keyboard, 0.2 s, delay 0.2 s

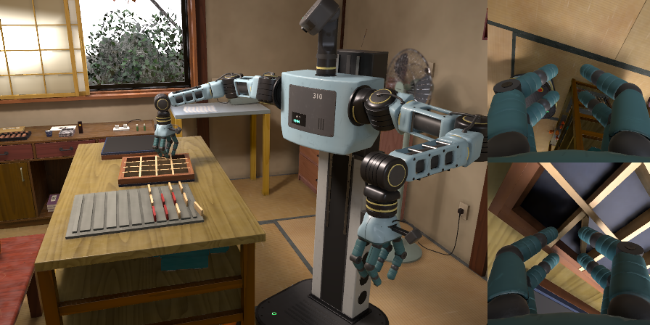R -332 540 1771, 2 100 4, -55 4 -83, 22, tips 18 -20 131, 19 19 130, -19 19 130, -19 -20 131. L 276 499 783, 3 100 -4, -86 0 -51, 24, tips 19 20 131, 19 -20 131, -19 -20 130, -19 21 131. Base. Camera 587, 0 31 95, 100 0 0

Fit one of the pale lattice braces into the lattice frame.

R> r4 s2 z4
